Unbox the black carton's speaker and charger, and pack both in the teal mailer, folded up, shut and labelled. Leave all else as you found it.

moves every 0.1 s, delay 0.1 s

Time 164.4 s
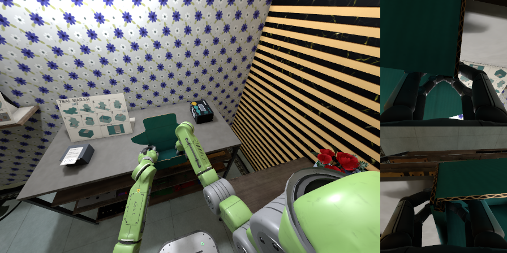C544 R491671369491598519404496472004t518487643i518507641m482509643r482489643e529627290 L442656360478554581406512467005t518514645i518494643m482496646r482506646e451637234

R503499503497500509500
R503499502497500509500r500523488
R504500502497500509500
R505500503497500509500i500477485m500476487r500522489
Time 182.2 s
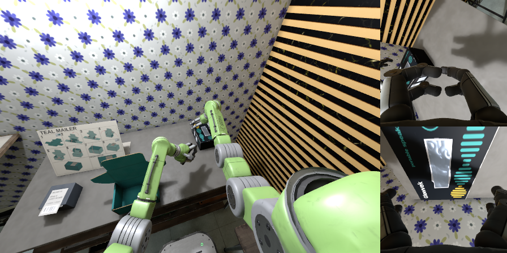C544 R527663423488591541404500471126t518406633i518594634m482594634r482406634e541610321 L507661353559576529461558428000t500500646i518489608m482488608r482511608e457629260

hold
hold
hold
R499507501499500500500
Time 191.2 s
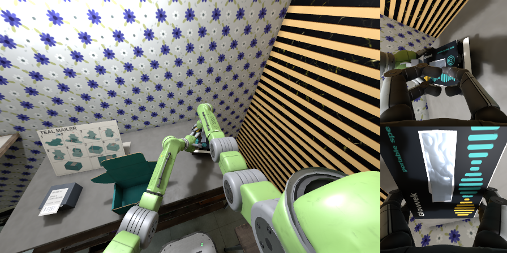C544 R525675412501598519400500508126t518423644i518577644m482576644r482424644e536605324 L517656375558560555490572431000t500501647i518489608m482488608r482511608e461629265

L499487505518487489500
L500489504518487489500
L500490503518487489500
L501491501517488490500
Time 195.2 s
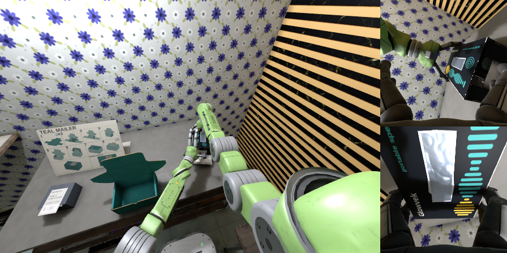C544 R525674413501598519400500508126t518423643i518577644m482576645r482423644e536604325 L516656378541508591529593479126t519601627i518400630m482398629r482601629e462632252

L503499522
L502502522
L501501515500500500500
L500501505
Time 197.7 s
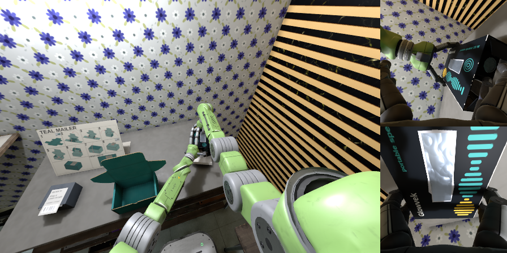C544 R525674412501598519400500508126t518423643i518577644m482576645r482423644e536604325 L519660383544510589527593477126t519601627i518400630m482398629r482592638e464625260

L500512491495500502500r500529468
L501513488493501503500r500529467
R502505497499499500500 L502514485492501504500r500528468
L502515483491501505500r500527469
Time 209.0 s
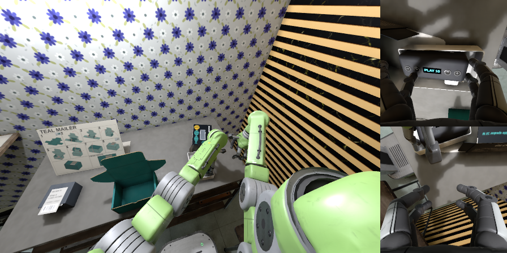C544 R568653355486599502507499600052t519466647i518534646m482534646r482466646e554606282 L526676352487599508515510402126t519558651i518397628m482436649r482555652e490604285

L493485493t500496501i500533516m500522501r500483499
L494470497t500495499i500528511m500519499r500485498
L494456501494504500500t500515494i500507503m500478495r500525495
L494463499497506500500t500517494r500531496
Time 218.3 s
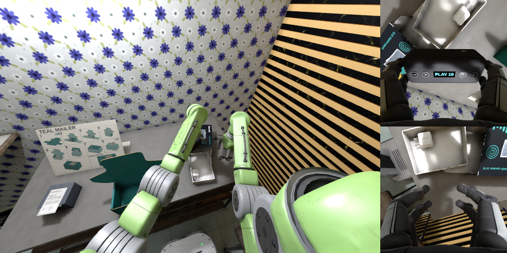C544 R547653353487599500501500600052t519466647i518534646m482534646r482466646e548608278 L501647366489598514428501431126t518582641i518419642m482420642r482583641e478602288

R464500498500497500500 L477493511501522501500
R464501497500497500500 L476493511501522501500
R464503495500497500500 L476492511501522501500
R465505494500497500500 L477492511501522500500
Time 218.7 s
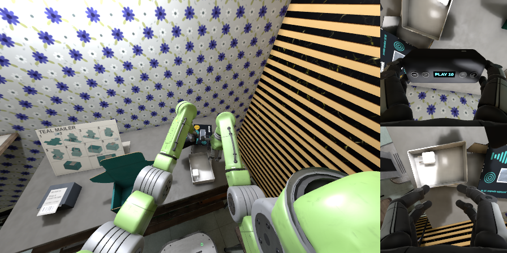C544 R532654353488599500497500600052t519466647i518534646m482534646r482466646e544608277 L491645372493598518410501457126t518582641i518419642m482420642r482583641e472603290

R469510490500497500500 L477493511501522500500
R473515486500497500500 L477493511501521501500
R480520482500497500500 L478492511501521501500
R486524480500497500500 L480493509501519501500
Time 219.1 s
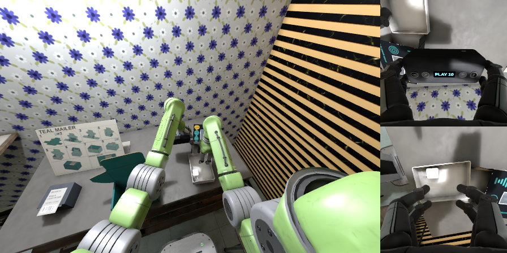C544 R519658349489599499493500600052t519466647i518534646m482534646r482466646e541610275 L482643377498598520401501488126t518582641i518419642m482420642r482583641e466604292

R491526479501497500500 L488495504501512501500
R493525479500497500500 L495497500
R497515486500498500500
R499505494 Lt500479507m500529508
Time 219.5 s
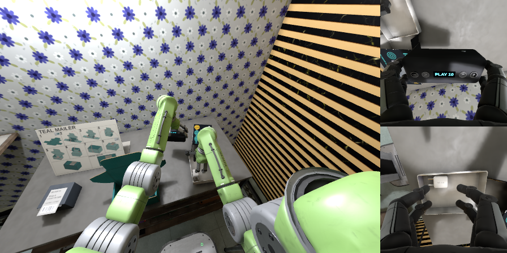C544 R514669341489599499488500599052t519466647i518534646m482534646r482466646e542616268 L477642380501598521400500507126t518582641i518419642m482420642r482583641e463603294

hold
L500498499
hold
hold
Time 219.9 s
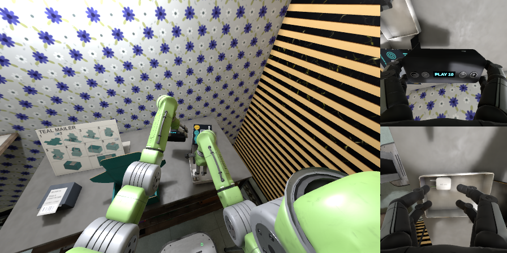C544 R514671340489599499488500599052t519466647i518534646m482534646r482466646e542616267 L477642380501598521400499507126t518582641i518419642m482420642r482583641e463603294

L500497497
R501498498
hold
R500499498
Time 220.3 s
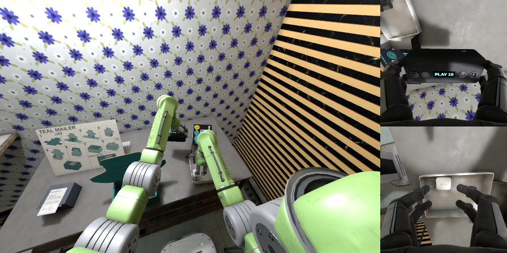C544 R514671340489599498488500599052t519466647i518534646m482534646r482466646e542616267 L477641380501598521400499507126t518582641i518419642m482420642r482583641e463603294

hold
hold
R501510499t500501500 L500498498500500499500t500480507i500528509m500528508
R502520500500501500500e500513501 Lm500527508r500466510e499498501
R502523500 L499498498
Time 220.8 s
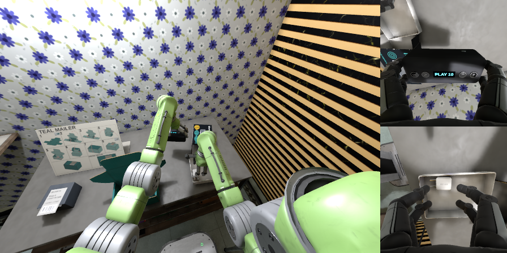C544 R515674340489599498488500599052t519466647i518534646m482534646r482466646e542617267 L477641380502598521400500507126t518582641i518419642m482420642r482583641e463603294

R500519500 Lt500481507i500527509m500526508r500467510
R500516499
R500514498 Li500526509m500525508r500468510
R500512498
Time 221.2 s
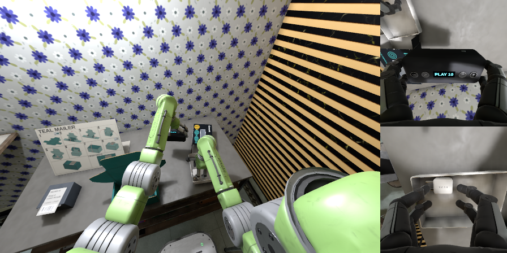C544 R515681340489599498488501599051t519466647i518534646m482534646r482466646e542621267 L477641380502598521400500507126t518582641i518418641m482419642r482583641e463602294

R499512498
R499508499 Lt500482507
Rt500503500i500497500m500498500r500503500
R500499499t500509500i500492500m500492500r500508500
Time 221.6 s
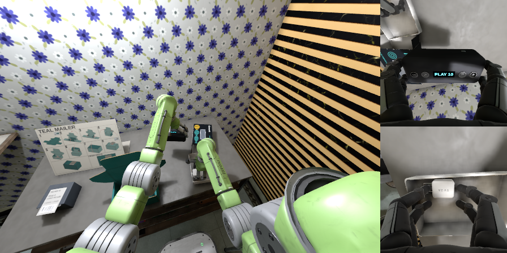C544 R515685340489599498488500599051t519467647i518534646m482534646r482466646e542623267 L477641380502598521400500507126t518581641i518418641m482419642r482582641e463602294

Rt500512500i500488500m500488500r500512500
Rt500510500i500488500m500488500r500511500
Rt500500499i500501500m500495500r500505500
Rt500499499i500501499m500496500r500504500
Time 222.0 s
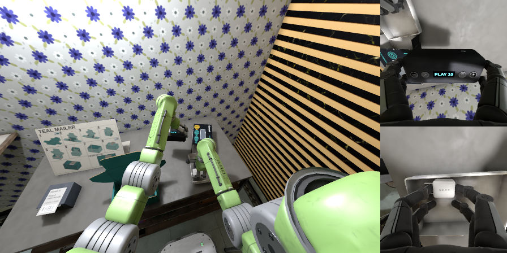C544 R515685340489599498488500599039t519474648i518529647m482524646r482476646e542623267 L477641380502598521400500507126t518581642i518418641m482419642r482582641e463602294

Rt500510497i500488497m500493498r500507498
Rt500517495i500477493m500484494r500517494
Rt500522493i500471490m500478490r500522490
Rt500520493m500483493r500517492
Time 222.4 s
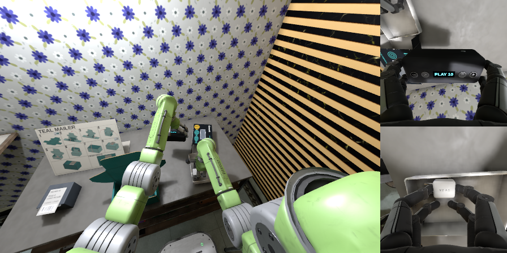C544 R515685340489599498488500599037t519475647i518528647m482512643r482488643e542623266 L477641380502598521400500507126t518581642i518418641m482419642r482582641e463602294

R500498499i500471489m500491496r500509496
R503494504i500471490m500494498r500506498
R506488509
R505483509
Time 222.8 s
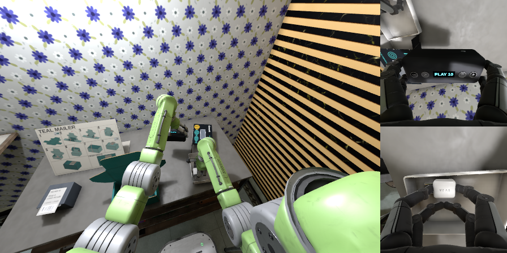C544 R516684342489599498488500599037t519475647i518528647m482506641r482494641e542622267 L477641380502598521400500507126t518581642i518418641m482419642r482582641e463602294

R503479505
R502476502
R503473501500499499500
R503473501501493499500
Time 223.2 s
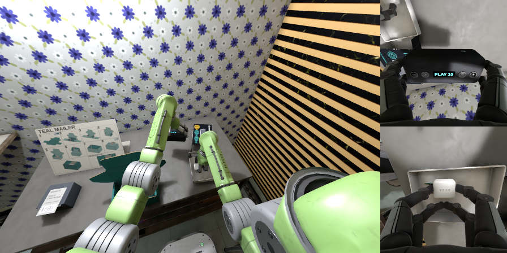C544 R517675344489599499488500599037t519475647i518528647m482506641r482494641e542619270 L477641380502598521400500507126t518581642i518418641m482419642r482582641e463602294

R503474501502487499500
R503479502502482499500
R502483502502479498500 L500498498
R502486502502478498500 L503498493500498500500
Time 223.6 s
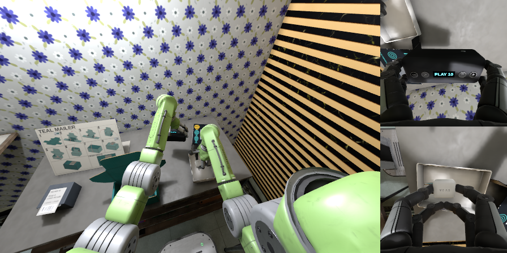C544 R519666346491600499468498595037t519475647i518528647m482506641r482494641e542615271 L477641380502598521400500507126t518581642i518418641m482419642r482582641e463602294

R503487502503478498500 L507498488500496500500
R505487502503479498500 L508499486499495500500
R505487502502478498500 L508498486499495500500
R505488503502478498500 L508499486499495500500
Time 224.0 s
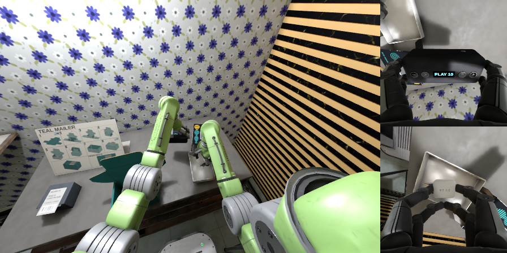C544 R521660347494600501440496580037t519475647i518528647m482506641r482494641e542614272 L480641376500598520400500501126t518581642i518418641m482419642r482582641e464603292

R506489503502479498500 L509499486500495500500r500470510
R507490502503479499500 L508499486499495500500
R507490502503478499500 L508498486499494500500
R508491501503478498500 L508498486499494500500
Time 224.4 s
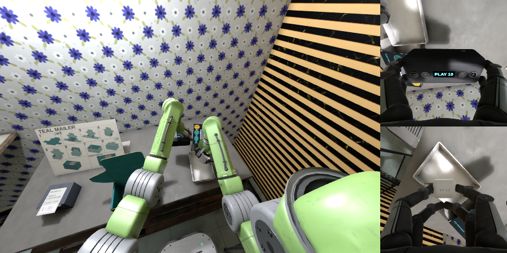C544 R524656349496600503418495557037t519475647i518528647m482506641r482494641e542614274 L483641371499598519400500493126t518581642i518418641m482419642r482583642e466605288

R508492501502478498500 L508499485499495500500
R508494501502479498500 L508499486500495500500
R508494502503479498500 L508499486500495500500
R509494501503478498500 L508499486499495500500
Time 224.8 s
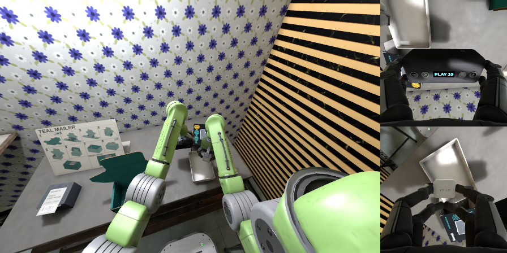C544 R527653350497600505404496528037t519475647i518528647m482506641r482494641e542615275 L487641365497598519401500485126t518581642i518418641m482419642r482583642e468606284

R509494501502478498500 L508499486499495500500
R508495501502478498500 L509499486499495500500
R509495501503478498500 L508499486499495499500
R509495500503479498500 L508499486499495499500
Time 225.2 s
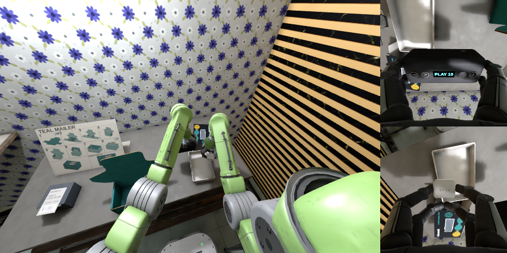C544 R531652351498600507400498499037t519475647i518528647m482506641r482494641e543616275 L490642361496598518402500479126t518581642i518418641m482419642r482583642e470607281

R508495499503480498500 L507499487500495500500
R505497499501487499500 L504498491
R501498499 L501498496500499500500
hold
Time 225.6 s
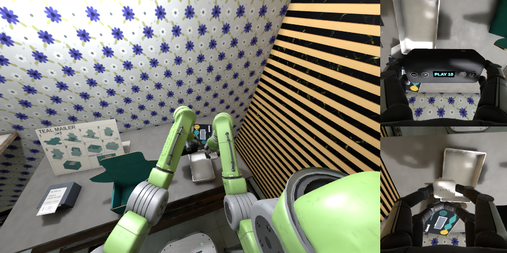C544 R534650352497599510404500473037t519475647i518528647m482506641r482494641e543618275 L493642356495598517404500472126t518581642i518418641m482419642r482583642e470607278

hold
hold
hold
B496500500
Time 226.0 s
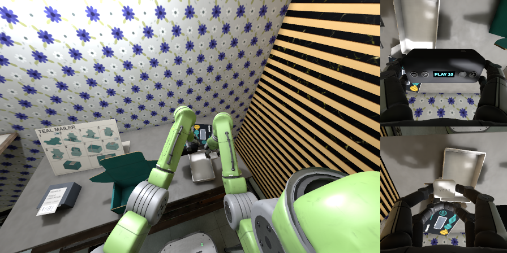C544 R534650352497600509404500472037t519475647i518528647m482506641r482494641e544618275 L493642356495598517404500472126t518581642i518418641m482419642r482583642e471607278

B484500500
R500498497501500500500 B468500501
B454500502
B446500502
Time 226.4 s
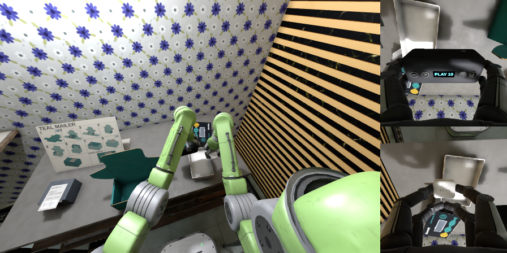C545 R535651350497600509404500472037t519475647i518528647m482506641r482494641e544618273 L494643354495599516404500472126t518581642i518418641m482419642r482583642e471607276

B446499501
B452499501
B466500501
B483501501
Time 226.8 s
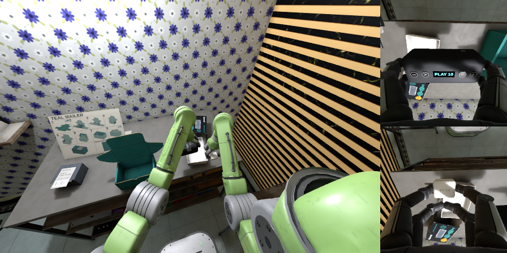C544 R534649353497599511404500472037t519475647i518528647m482506641r482494641e542618280 L493641358495598518404500472126t518581642i518418641m482419642r482583642e469607283

B493505500
B489513500
Li500527509r500471509 B479522500
B474525501
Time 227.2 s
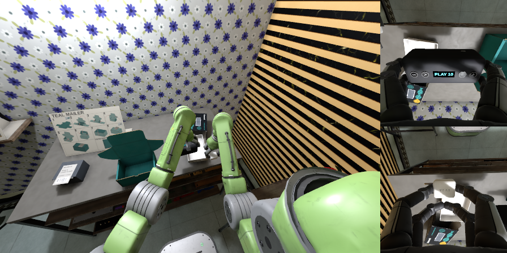C545 R533651350497600509404500472037t519475647i518528647m482506641r482494641e543618273 L493643355495599516404499472126t518581642i518418641m482419642r482583642e470607276

B479521501
B489512500
B498512499
B502522500
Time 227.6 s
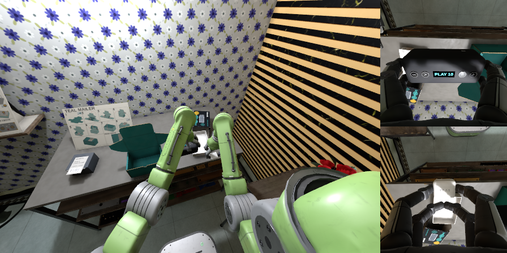C543 R535648354498599512404501472037t519475647i518528647m482506641r482494641e545619280 L494640358496598518404501473126t518581642i518418641m482419642r482583642e472608283

R501506509 B504538500
B503549500
B502555500
B501554500
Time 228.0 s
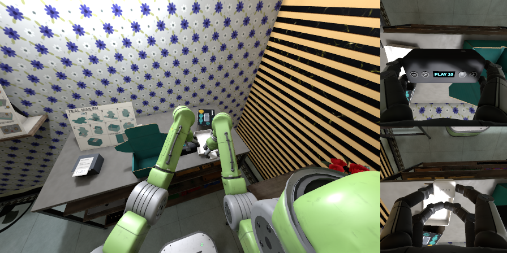C545 R532651350496600509404499472037t519475647i518528647m482506641r482494641e540618271 L491643355494599516404499472126t518581642i518418641m482419642r482583642e466607274

B501545500
B500530500
B500513500
hold
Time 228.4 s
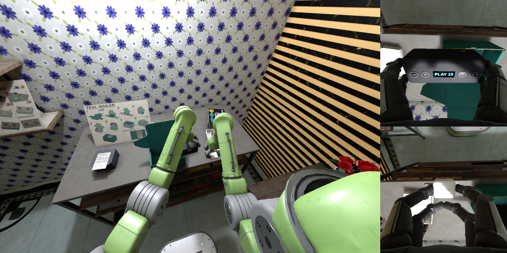C544 R536649353498599511404501472037t519475647i518528647m482506641r482494641e548618277 L495642357496598517404501472126t518582642i518418641m482419642r482583642e475607280

hold
hold
hold
hold
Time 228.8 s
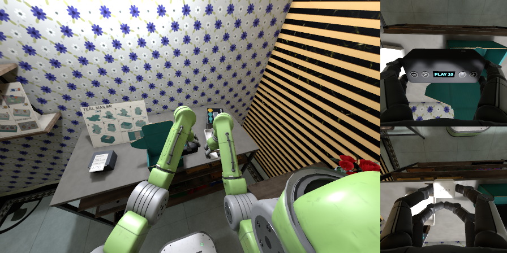C544 R533651351497599510404500472037t519475647i518528647m482506641r482494641e542618274 L493642356495598517404499472126t518581642i518418641m482419642r482583642e469607277

hold
hold
hold
hold
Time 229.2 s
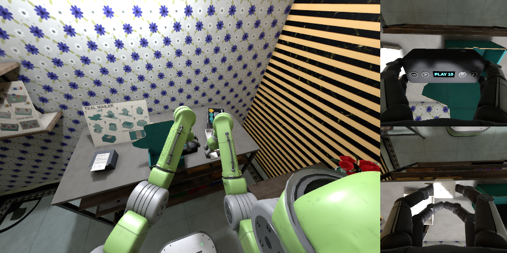C544 R534650352497599510404500472037t519475647i518528647m482506641r482494641e544618275 L494642356495598517404500472126t518581642i518418641m482419642r482583642e471607278

hold
L489498492
R495498499 L476499486
R481499502499500499500 L464500480
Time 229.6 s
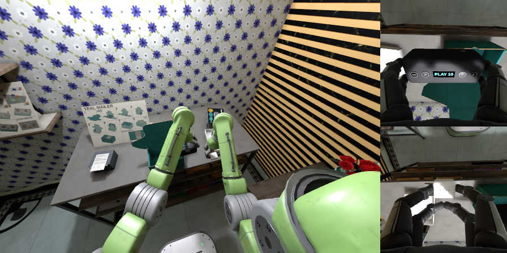C544 R534650352497599510404500472037t519475647i518528647m482506641r482494641e543618274 L490642355495598517404500472126t518581642i518418641m482419642r482583642e469608277

R465500505498500499500 L457500477
R458500507498500499500 L454501476500499500500
R457500507498499500500 L453502476
R457501507498499500500 L452502477
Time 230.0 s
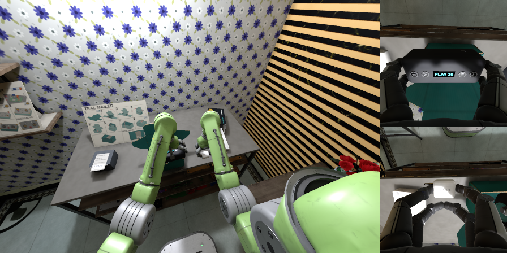C544 R520651354499600507404501472037t519475647i518528647m482506641r482494641e540616279 L473643346496598518404501472126t518581642i518418641m482419642r482583642e461613268

R457501507498500500500 L451501478
R457500507498500500500 L451501480499499501500
R457500507498500500500e489496511 L451501480e484499481
R457501506498499500500 L451502480e485499482
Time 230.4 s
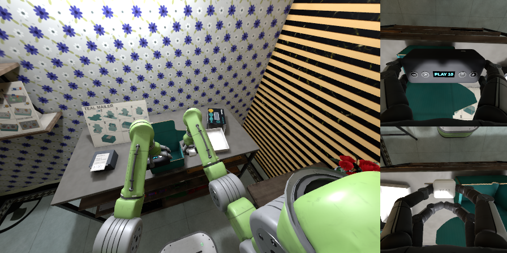C544 R502651358499600503404500472037t519475647i518528647m482506641r482494641e533612287 L453644337495598517404500471126t518581642i518418641m482419642r482583642e454616258

R457501505497499499500 L451501480t500481507i500528509m500526509r500472509
R458501503 L451502481500499500500
R457501502498500500500 L455501483
R457502500498500500500 L472500488
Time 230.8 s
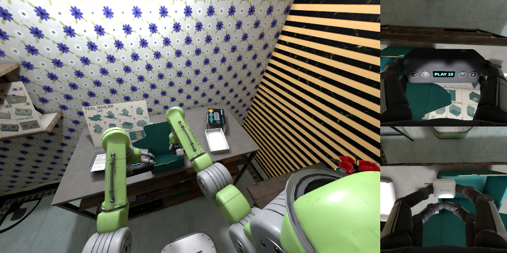C544 R484653360501600500404501471037t519475647i518528647m482506641r482494641e523609295 L433646330496598517404501471126t518581642i518418641m482419642r482583642e448617251

R458505500498500500500
R465517499 L501498499
R473529499
R486539499
